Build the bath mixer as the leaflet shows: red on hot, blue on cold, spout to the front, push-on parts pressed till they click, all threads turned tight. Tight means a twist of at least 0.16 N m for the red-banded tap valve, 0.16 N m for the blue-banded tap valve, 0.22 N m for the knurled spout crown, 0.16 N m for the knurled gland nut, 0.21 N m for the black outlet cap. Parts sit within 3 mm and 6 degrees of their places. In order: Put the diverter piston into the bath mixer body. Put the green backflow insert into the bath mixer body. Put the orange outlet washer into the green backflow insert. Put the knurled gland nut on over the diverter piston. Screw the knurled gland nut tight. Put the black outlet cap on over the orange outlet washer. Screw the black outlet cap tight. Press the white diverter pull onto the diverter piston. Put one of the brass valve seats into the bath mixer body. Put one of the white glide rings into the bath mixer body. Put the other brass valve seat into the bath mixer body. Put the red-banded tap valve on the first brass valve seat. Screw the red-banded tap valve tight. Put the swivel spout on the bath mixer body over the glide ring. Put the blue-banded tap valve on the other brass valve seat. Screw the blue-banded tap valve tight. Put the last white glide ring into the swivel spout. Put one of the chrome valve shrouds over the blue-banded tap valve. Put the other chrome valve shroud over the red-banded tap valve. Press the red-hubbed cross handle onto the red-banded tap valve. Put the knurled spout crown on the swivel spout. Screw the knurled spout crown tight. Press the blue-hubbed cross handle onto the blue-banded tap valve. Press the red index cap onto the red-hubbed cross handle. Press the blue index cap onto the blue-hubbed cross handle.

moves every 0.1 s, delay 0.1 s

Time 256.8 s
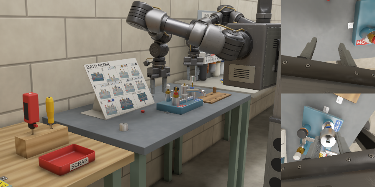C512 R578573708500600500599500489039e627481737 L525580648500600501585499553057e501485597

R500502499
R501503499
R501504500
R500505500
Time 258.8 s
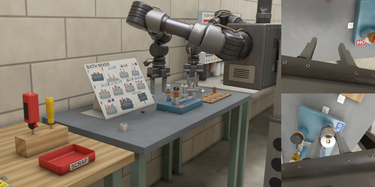C512 R578583708500600500599500489039e625488738 L525580648500600501585499553057e501485597

hold
hold
R500507500
R500513500
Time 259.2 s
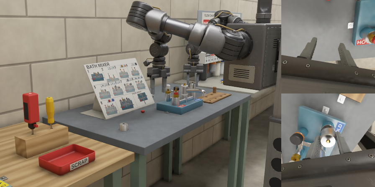C512 R578583708500600500599500489039e624489738 L525580648500600501585499553057e501485597

R500511500
R500505500
hold
R501499500500500500513
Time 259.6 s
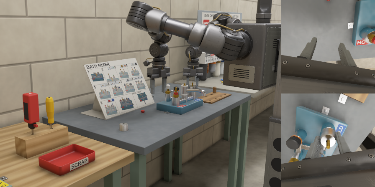C512 R578588708500600500599500489039e623492739 L525580648500600501585499553057e501485597

hold
R500499500
hold
hold
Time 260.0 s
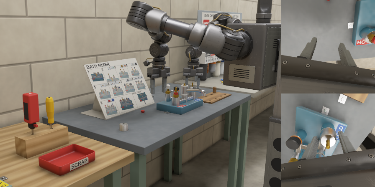C512 R578588708500600500599500489052e623492739 L525580648500600501585499553057e501485597

hold
R501488500
R501477500500501500504e505481498
R501468504500502500500
R501466510500504500500
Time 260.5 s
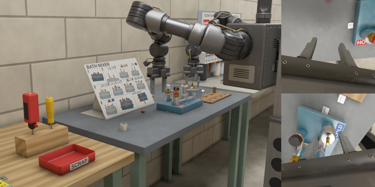C512 R578583708500600500599500489052e624488738 L525580648500600501585499553057e501485597

R503478525500510500500
R505493539500515500500
R506502546500516500500
R506506547500517500500
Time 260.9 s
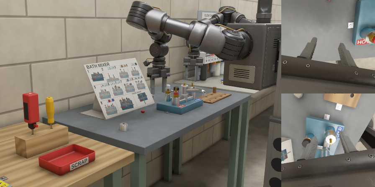C512 R580574717500600500597500475056e632483742 L525580648500600501585499553057e501485597

R507510546500517500500
R506512544500517500500e514510511
R506516543500517500500
R505518538501515500500
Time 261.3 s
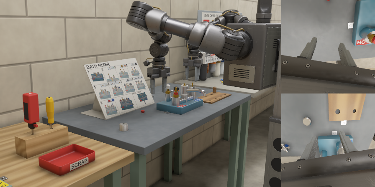C512 R583579738500600500587500452056e639488747 L525580648500600501585499553057e501485597

R504519528501512500500
R502517516501509500500
R501510507500505500500
hold
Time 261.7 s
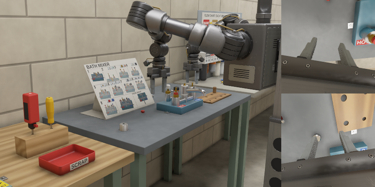C512 R585588751501600500576500435056e641495750 L525580648500600501585500553057e501485597

R500499499
hold
hold
hold
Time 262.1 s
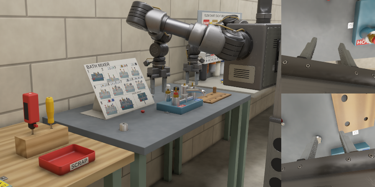C512 R585588751500600500576500435056e641495750 L525580648500600501585499553057e501485597

B505500500
B517500500
B531500500
R497502503500500500500 B539500500
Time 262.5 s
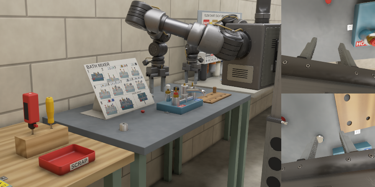C512 R582587753500600500576500435056e639495753 L522579650500600501585500553057e499485599

B537500500
B525500500
B509500503
B500500515
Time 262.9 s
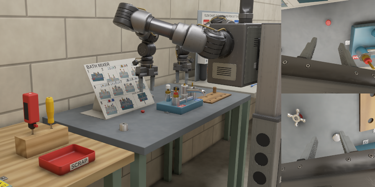C512 R570589765501600499576499435056e629495763 L510581663501600500585499553057e489485609

B498500534
R503495494 L504496493 B499500549
R496499498 L497500497 B499500555
B500500552
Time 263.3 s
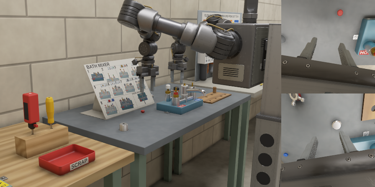C512 R558586754499600501583501444056e617495762 L510578645499600501578500562057e490484596

L495503505 B501500540
B501500521
hold
R505496500 L504496501
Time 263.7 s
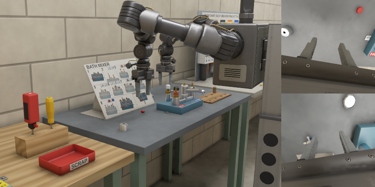C512 R542588747500600500588500452056e598495759 L506580634500600501572499570057e494485579

hold
hold
R498500500
hold
